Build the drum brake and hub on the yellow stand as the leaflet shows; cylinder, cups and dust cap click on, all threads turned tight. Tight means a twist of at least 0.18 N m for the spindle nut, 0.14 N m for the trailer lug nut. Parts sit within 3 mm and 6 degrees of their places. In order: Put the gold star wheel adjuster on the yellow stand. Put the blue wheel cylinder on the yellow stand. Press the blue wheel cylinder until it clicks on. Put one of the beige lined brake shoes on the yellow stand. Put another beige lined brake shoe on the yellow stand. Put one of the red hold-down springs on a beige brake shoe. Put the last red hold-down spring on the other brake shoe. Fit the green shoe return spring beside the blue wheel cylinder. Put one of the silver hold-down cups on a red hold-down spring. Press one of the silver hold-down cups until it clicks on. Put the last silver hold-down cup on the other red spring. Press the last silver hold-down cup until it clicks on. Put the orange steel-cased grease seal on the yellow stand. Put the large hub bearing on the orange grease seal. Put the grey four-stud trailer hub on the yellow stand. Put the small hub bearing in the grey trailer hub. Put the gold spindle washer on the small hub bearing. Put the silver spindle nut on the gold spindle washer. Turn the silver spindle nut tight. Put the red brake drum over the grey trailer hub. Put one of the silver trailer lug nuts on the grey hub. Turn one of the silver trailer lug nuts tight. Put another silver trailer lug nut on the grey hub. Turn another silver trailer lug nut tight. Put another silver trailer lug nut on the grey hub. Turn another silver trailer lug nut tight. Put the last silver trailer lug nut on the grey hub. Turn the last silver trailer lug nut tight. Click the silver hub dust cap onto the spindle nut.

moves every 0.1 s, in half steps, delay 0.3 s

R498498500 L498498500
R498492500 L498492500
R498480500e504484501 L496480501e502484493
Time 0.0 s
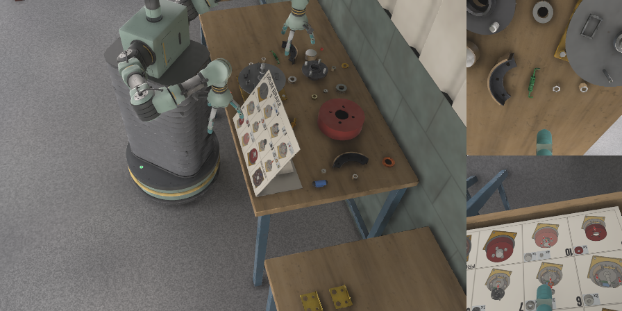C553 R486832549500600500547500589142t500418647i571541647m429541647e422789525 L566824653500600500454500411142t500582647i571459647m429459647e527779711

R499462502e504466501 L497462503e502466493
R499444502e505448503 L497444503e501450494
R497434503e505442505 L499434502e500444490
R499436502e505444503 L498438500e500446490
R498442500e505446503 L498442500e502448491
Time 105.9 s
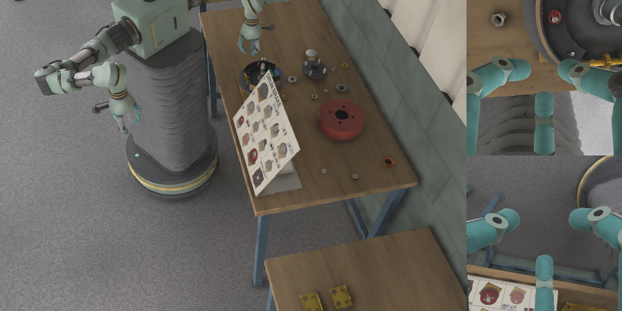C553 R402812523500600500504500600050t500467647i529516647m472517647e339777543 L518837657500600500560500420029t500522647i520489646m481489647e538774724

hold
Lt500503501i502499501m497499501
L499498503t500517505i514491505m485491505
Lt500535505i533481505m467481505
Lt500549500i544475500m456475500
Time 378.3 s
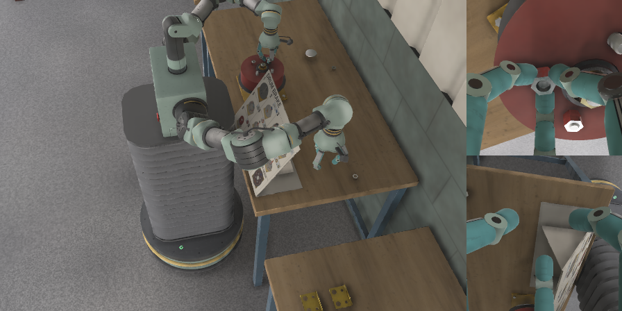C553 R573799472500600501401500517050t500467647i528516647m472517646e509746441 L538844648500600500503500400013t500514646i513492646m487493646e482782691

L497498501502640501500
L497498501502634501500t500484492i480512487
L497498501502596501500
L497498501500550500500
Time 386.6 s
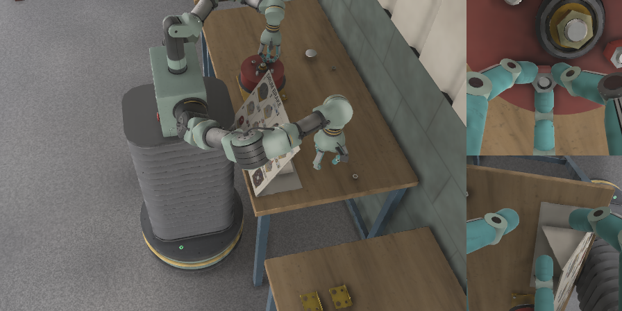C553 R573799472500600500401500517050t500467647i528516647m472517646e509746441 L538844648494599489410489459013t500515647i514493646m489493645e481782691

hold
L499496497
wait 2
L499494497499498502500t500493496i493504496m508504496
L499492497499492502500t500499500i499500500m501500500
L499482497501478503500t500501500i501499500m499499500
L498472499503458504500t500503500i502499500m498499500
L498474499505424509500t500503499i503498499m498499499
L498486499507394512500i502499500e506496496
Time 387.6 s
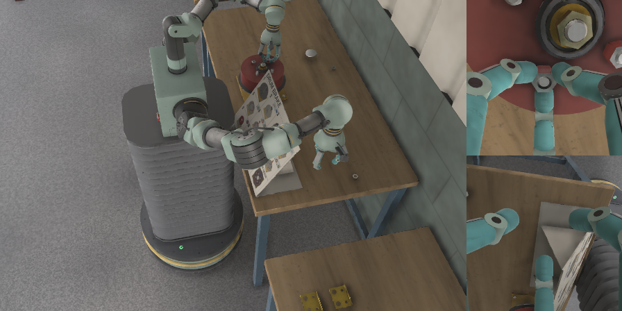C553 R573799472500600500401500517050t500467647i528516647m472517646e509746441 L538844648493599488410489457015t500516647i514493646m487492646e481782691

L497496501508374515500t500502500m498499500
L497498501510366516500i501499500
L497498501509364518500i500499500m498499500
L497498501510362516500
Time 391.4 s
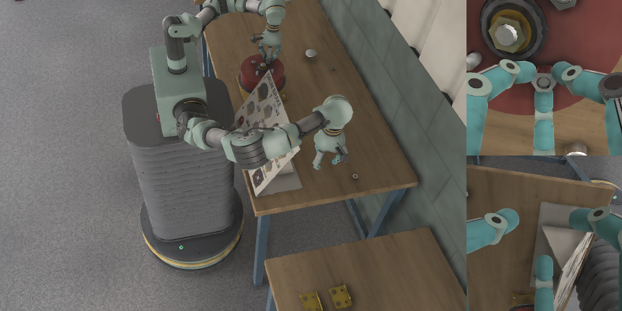C553 R573799472500600501401500517050t500467647i528516647m472517646e509746441 L538843648493599489420501560017t500516647i514492647m486492648e483799691

L497496501491646482500t500486493i484511489m519510488
L498496499489646481500t500485493i482512488m521511487
L498496499489646481500t500483491i480514486m523513485
L498496499488646483500i479514485m524513484
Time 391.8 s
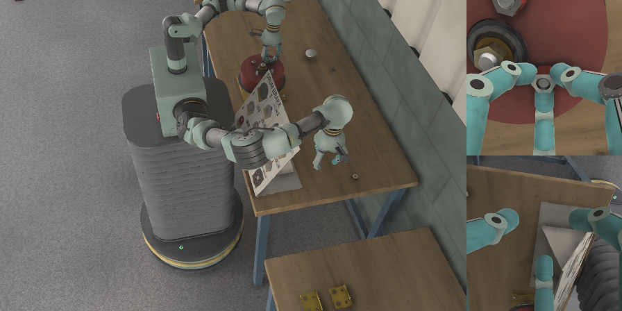C553 R573799472500600501401500517050t500467647i528516647m472517646e509746441 L538844648493599489474509596014t500515646i513492647m487493647e483796691

L498496499490646484500t500485493i482513488m521511487
L498496499491646482500t500484491i481514486m523513484
L498496499489646481500t500483491i480514486m525513483
L498496499489646481500
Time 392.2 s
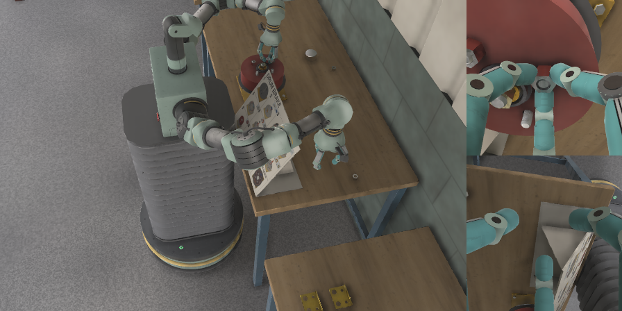C553 R573799472500600500401500517050t500467647i528516647m472517646e509746441 L538844648493599488566513574013t500514646i512492646m487493647e482792692

L498496499488646483500
L498496499488646483500
L498496499488646483500t500485492i483513489m523512485
L498496499489646481500t500483491i481514487m525513483
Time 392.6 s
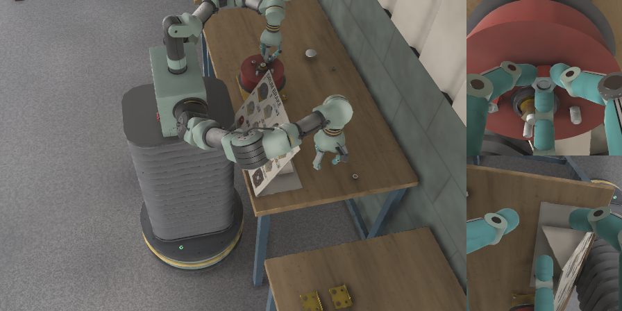C553 R573799472500600500401500517050t500467647i528516647m472516646e509746441 L538844648493599489600507496013t500514646i512492646m487493647e482789692

L498496499489646481500
L498496499489646481500i482514488
L498496499490646484500t500482490m526512483
L498496499490646484500
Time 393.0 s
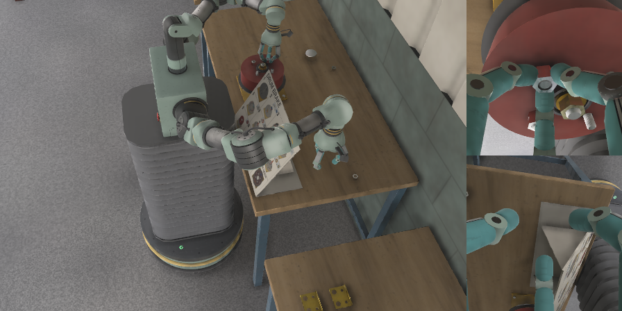C553 R573799472500600500401500517050t500467647i528516647m472517646e509746441 L538844648493599488570497429013t500515646i511492645m487493647e482787691

L498496499490646484500e502478496
L498496499488646483500
L496496498488648483500
L496496498490640484500
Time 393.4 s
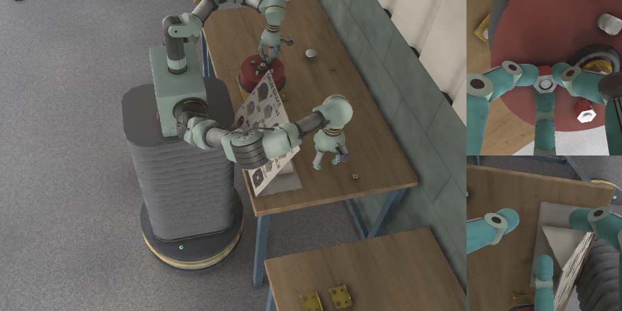C553 R573799472500600500401500517050t500467647i528516647m472517646e509746441 L538844648493599489480488403013t500515647i512493645m487494647e482783691

L498496499493598488500
L498496499496552494500m523512484
Lt499483491i483511489m520511487
Lt499486493i486508492m516509490
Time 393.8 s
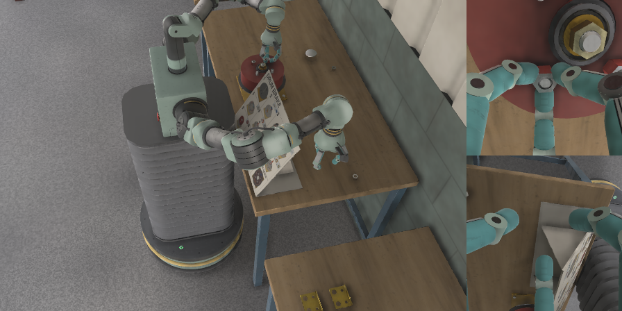C553 R573799472500600500401500517050t500467647i528516647m472517646e509746441 L538844648493599489413489452013t500515647i513494646m488493646e481781691

hold
hold
L496496498499496502500t500493497i492505497m509505496
L496492498499492502500t500499500i500501500m501500500
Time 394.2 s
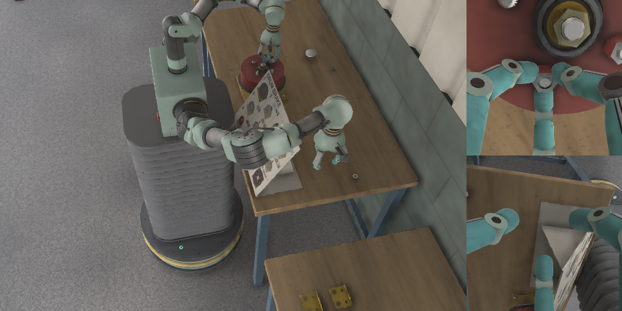C553 R573799472500600501401500517050t500467647i528516647m472517646e509746441 L538844648493599489407490464013t500516647i514494646m488493646e481781691

L496482498501478503500t500501500i501499500m499499500
L498472499502458505500t500503499i502499499m498499499
L498474499505424509500t500504499i503498499m498499499
L498484499507394512500
L498494499508374515500m497499500
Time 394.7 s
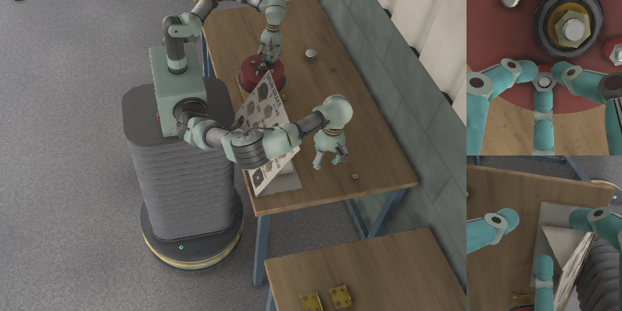C553 R573799472500600500401500517050t500467647i528516647m472517646e509746441 L538843648493599489409489460017t500517648i515493647m487491647e481780691

L497498501508366515500i500499500
L497498501510364516500
L497498501510362516500m499500500
L498498499510362516500i500499500
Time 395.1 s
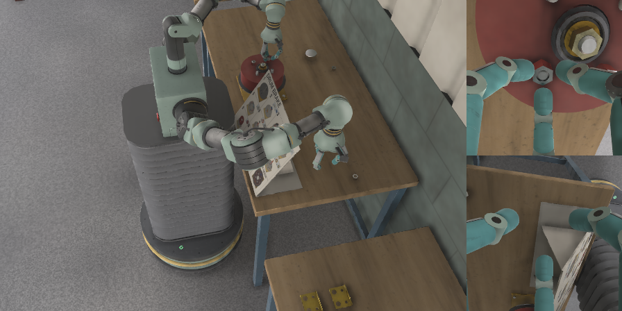C553 R573799472500600501401500517050t500467647i528516647m472517646e509746441 L538840648493599488444486418023t500521647i518491646m485490646e481780691

L498498499510362516500
L498498499510362516500
L497498501510362516500
L497498501510364516500
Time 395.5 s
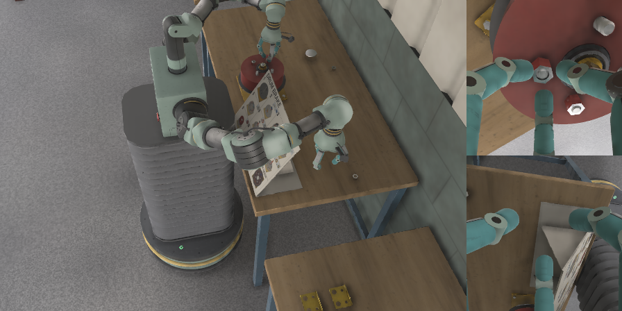C553 R573799472500600501401500517050t500467647i528516647m472517646e509746441 L538840648493599488532491406024t500521647i517490646m483490646e481783691

L497498501508364515500
L498498499508364515500
L498498499510362516500
L497498501510362516500e505510498
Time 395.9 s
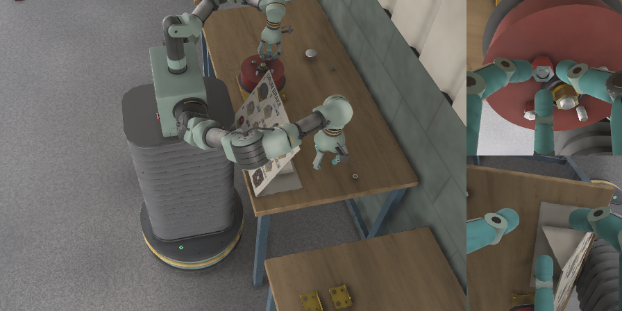C553 R573799472500600501401500517050t500467647i528516647m472517646e509746441 L538840648493599489586500450024t500521647i518490646m483490646e482785691

L498498499510362516500
L498498499510362516500
L496498498510362516500
L497498501510364516500
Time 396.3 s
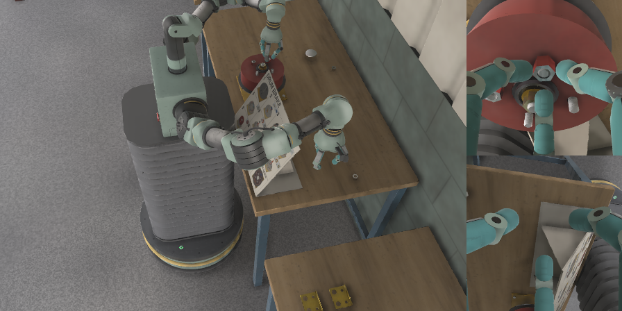C553 R573799472500600501401500517050t500467647i528516647m472517646e509746441 L538840648493599488595510528024t500521647i518490646m483490646e482788691

L497496501508364515500
L498498499508362515500
L498498499508362515500
L498498499509362518500
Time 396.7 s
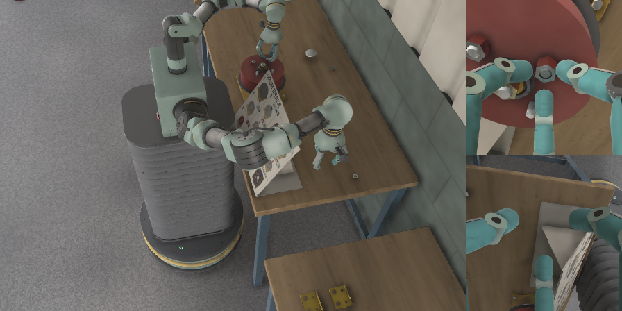C553 R573799472500600501401500517050t500467647i528516647m472517646e509746441 L538840648493599489543513589024t500521647i518490646m483490646e482790691

L497500501510368516500
L497510501507394512500
L497520501505428509500
L498518499503462504500
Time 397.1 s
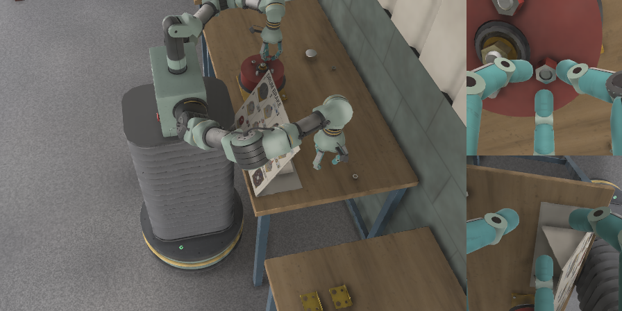C553 R573799472500600501401500517050t500467647i528516647m472517646e509746441 L538840648493599488463508593024t500521647i518490646m483490646e483794691

hold
L498502499500496500500
hold
hold
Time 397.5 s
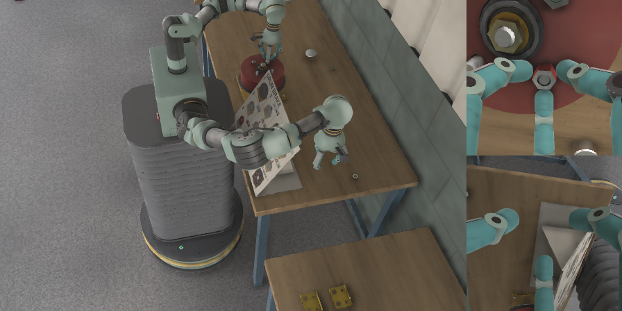C553 R573799472500600501401500517050t500467647i528516647m472517646e509746441 L538843648493599489422502562024t500521647i518490646m483490646e483798691

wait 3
L497498501
hold
hold
Lt500495500i497502500m504502500
L497498501500504500500
L497498501498508499500t500495500i496502500m504502500
L497498501499518497500t500495500i496502500m504502500
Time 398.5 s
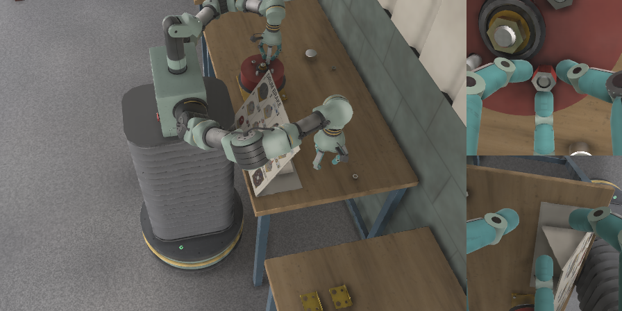C553 R573799472500600501401500517050t500467647i528516647m472517646e509746441 L538844648493599488421502562024t500521647i518490646m483490646e483798691

L498498499496554494500t500497499i497502499m503502499
L498498499494596488500t500491495i489507493m512507493
L498500499492628485500t500485491i481512487m520511487
L497498501491642482500t500483490i479513486m522512485
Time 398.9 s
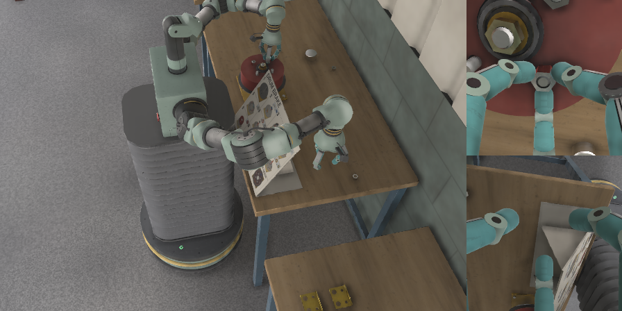C553 R573799472500600501401500517050t500467647i528516647m472517646e509746441 L538844648493599488426503567016t500515647i515491647m486492647e483798691

L497496501489646481500
L496496498488646483500
L496496498490644484500t500485492i481514487
L496496498491644482500
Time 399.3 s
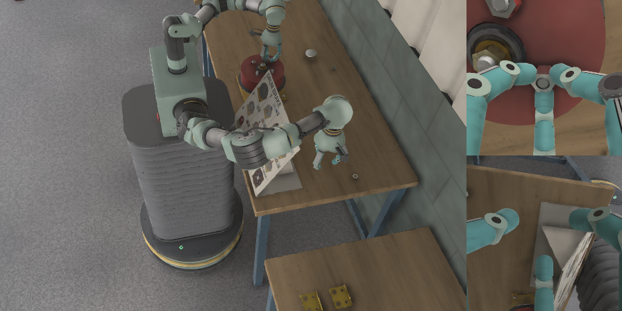C553 R573799472500600501401500517050t500467647i528516647m472517646e509746441 L538844648493599489480510597013t500514646i513491646m487493646e483795691

L496496500489646481500
L497496501488646483500
L497496501488646483500m523511485
L497496501491644482500
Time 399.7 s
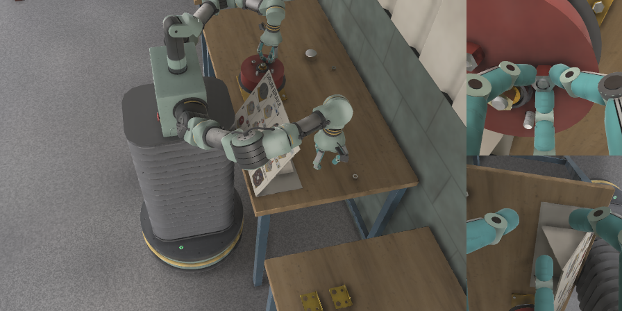C553 R573799472500600500401500517050t500467647i528516647m472517646e509746441 L538844648493599489561513578013t500514645i512491645m487493646e482792692

L497496501489644481500
L497496501489646481500i483513489m524510484
L497496501488646483500
L497496501490646484500
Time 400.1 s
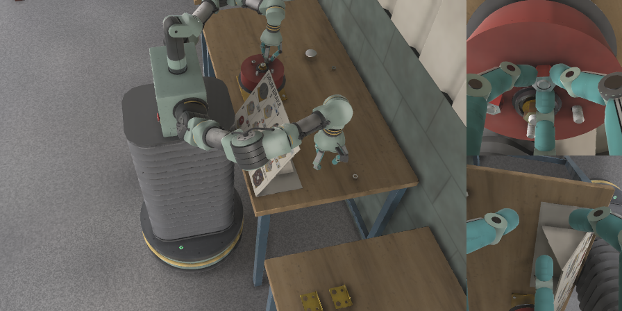C553 R573799472500600501401500517050t500467647i528516647m472517646e509746441 L538844648493599489600507503013t500514646i512492645m486493646e482789692

L497496501490646484500t500483491i484513489
L497496501489646481500
L497496501488646483500
L497496501488644483500
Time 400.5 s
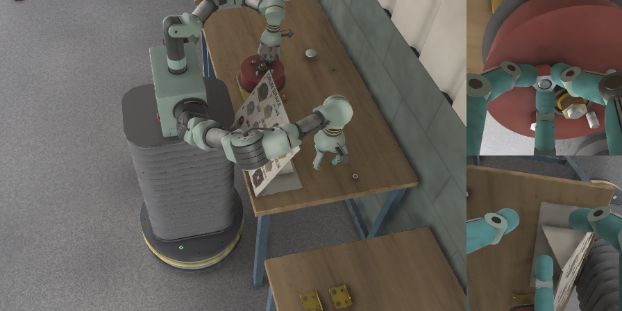C553 R573799472500600501401500517050t500467647i528516647m472517646e509746441 L538844648493599489567496426013t500515646i512492644m487494646e481786691

L498496499490644484500
L498496499491644482500
L498496499491646482500
L498496499490638484500t499482490i483511490m522509486
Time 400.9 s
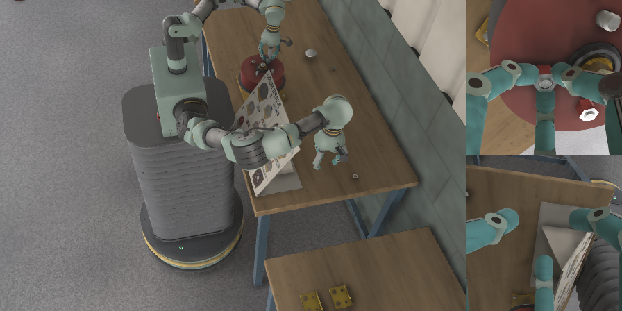C553 R573799472500600501401500517050t500467647i528516647m472517646e509746441 L538844648493599488476487404013t500515647i513493644m488494645e481783691

L498496499492598489500
L498496499495552496500
Lm520511487
hold
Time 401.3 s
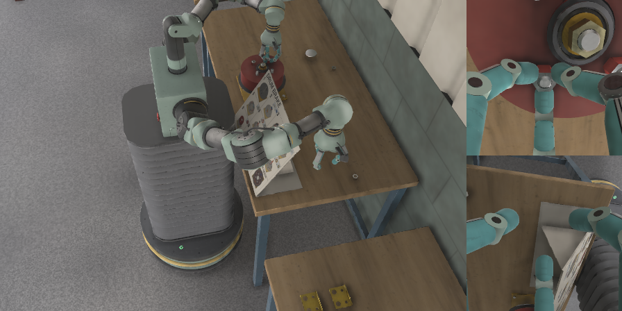C553 R573799472500600500401500517050t500467647i528516647m472517646e509746441 L538844648494599489416489447013t500515647i514494645m489493645e481782691

hold
hold
L498496499500498500500t500490495i490505495m510506494e504494497
L498494499500492500500t500499500i499500500m501500500e504492497
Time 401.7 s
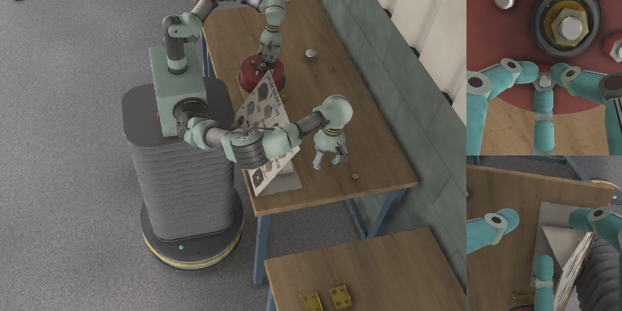C553 R573799472500600500401500517050t500467647i528516647m472517646e509746441 L538844648493599489406489467013t500515647i514494645m489493645e481781691

L498482499501478503500t500501500i501499500m499499500
L498472499502458505500t500502500i502499500m498499500
L498474499505420509500t500502499i502499499m498499499
L496484498507386512500i501500500
L497494501510364516500t500502500i501499501m498499501
